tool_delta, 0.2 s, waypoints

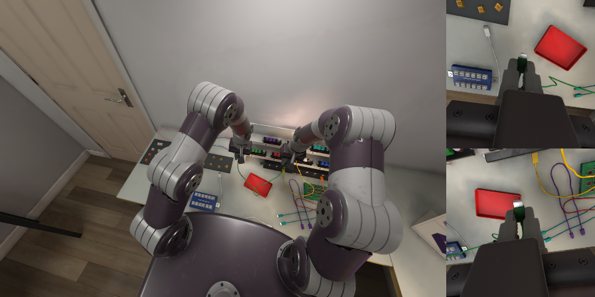R 299 674 410, 2 99 12, 97 1 -24, 13. L 77 675 438, 2 100 8, 97 0 -23, 11. Base. Camera 905, 0 81 59, 100 0 0

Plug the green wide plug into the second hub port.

R501500501500500501487 L501500501500500500489 B501500500
